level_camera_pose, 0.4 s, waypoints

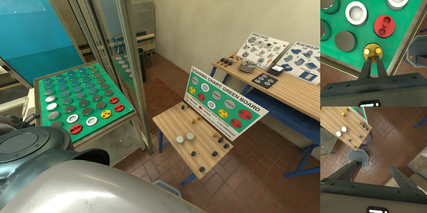R 445 279 26, 0 100 0, 91 0 -42, 128. L -710 706 309, 5 99 13, 93 0 -36, 19. Base. Head 25 50. Camera 764, 0 77 64, 100 0 0
R611570256500600500591500458128 L322677327505599513593500464019 B500500500 E500500

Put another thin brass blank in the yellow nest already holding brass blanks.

L323677327505599513593500464034
